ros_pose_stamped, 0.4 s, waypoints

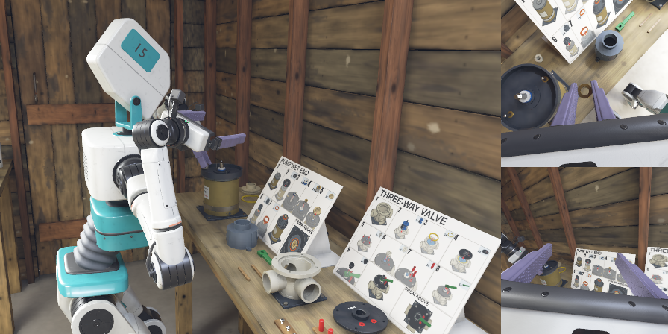R 250 -336 462, 82 56 -7, 51 -79 -33, 128. L 362 113 247, 35 -31 -89, -66 -75 1, 27. Base. Camera -159 -1420 656, 40 88 -25, 91 -41 2
right_pose: {position: {x: 0.2497, y: -0.3365, z: 0.4619}, orientation: {x: -0.725, y: -0.095, z: -0.609, w: 0.309}}
right_gripper: {position: 0.1280}
left_pose: {position: {x: 0.3621, y: 0.1130, z: 0.2465}, orientation: {x: 0.909, y: -0.340, z: 0.223, w: 0.087}}
left_gripper: {position: 0.0269}
base: {forward: 0.0000, left: 0.0000, turn_left: 0.000}

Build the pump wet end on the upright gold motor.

right_pose: {position: {x: 0.2498, y: -0.3365, z: 0.4618}, orientation: {x: -0.725, y: -0.095, z: -0.608, w: 0.308}}
left_pose: {position: {x: 0.4258, y: 0.1895, z: 0.3133}, orientation: {x: 0.936, y: -0.259, z: 0.232, w: 0.064}}
left_gripper: {position: 0.0173}
